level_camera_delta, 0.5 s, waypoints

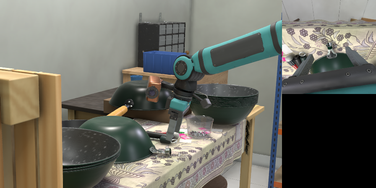R 114 410 1409, -20 98 6, -30 0 -95, 94. Camera 492, 0 20 98, 100 -2 0

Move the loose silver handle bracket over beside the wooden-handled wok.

R484563503500501500448
